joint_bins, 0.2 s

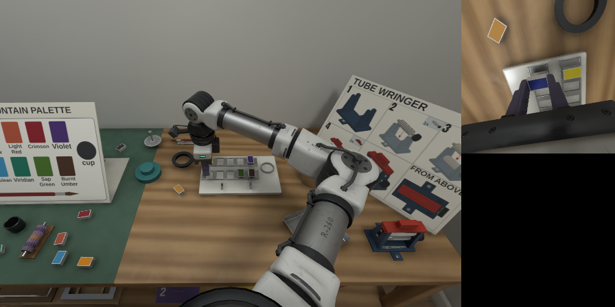R joints 43 86 -87 104 86 -94 149, 732 76 60, 0 -1 -100, 100 3 0, 31. Torso joints 657. Base. Head 0 45. Camera 251 0 601, 71 0 -71, 0 -100 0

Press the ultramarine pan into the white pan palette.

130 126 126 127 125 130 128 1 128 128 128 128 128 128
